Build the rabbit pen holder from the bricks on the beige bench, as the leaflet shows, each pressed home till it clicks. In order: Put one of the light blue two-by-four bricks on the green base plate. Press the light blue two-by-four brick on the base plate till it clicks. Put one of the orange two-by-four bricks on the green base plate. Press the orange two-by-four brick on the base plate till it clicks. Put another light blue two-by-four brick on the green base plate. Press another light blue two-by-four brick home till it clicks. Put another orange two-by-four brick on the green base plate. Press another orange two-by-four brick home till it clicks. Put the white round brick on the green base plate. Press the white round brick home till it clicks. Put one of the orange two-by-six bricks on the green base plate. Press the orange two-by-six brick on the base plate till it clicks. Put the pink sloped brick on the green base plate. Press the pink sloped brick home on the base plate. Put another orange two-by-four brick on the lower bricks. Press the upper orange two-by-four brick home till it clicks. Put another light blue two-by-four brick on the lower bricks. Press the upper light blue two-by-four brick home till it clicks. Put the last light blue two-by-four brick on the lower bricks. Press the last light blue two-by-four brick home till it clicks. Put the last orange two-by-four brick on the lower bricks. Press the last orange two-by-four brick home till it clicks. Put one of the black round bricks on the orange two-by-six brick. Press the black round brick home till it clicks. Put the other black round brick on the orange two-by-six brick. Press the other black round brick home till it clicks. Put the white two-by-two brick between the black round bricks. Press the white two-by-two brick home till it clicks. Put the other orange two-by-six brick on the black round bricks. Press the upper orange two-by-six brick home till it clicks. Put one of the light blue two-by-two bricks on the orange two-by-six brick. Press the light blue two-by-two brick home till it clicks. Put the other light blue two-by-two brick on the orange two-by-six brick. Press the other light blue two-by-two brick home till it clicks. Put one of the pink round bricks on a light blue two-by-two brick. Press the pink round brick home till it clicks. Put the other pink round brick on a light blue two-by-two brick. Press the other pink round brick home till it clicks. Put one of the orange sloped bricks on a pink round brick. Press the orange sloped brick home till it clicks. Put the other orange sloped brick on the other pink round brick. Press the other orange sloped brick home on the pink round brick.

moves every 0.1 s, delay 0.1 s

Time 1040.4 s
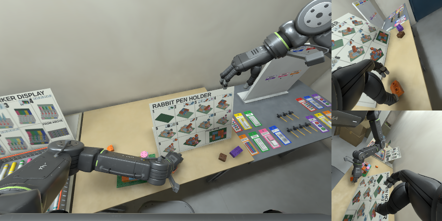C552 R552570330500600500400500507051t513508605i520571605m506571605r492534555l482533550e617546273 L509663296500600499436499423052t513493604i520429605m505429605r492466555l482468550e419604285 E500552

hold
hold
L497505497
L495510496501501500500t500497500i500503500m500503500
